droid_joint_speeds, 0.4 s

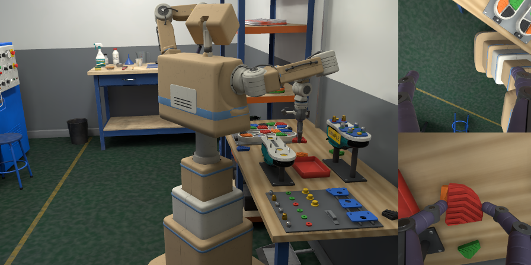R joints 106 28 -114 106 -69 7 125, 378 -230 82, 1 1 -100, 75 66 1, 47, tips 0 -32 146, 0 31 146. L joints -3 147 30 108 -83 59 -139, 282 364 388, 0 1 -100, 0 -100 -1, 126, tips 0 75 146, 0 -74 147. Torso joints 485. Base. Camera -1013 -1301 649, 57 76 -30, 79 -61 -2

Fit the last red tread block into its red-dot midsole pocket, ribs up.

[0.00, 0.02, 0.00, 0.02, 0.00, -0.01, 0.00, 0.74, 0.000, 0.000, 0.000, 0.000, 0.000, 0.000, 0.01, 0.00, 0.01, 0.02, 0.00, 0.01, 0.02, 0.00, 0.000, 0.000, 0.000, 0.000, 0.000, 0.000, 0.000, 0.119, 0.194, 0.150]
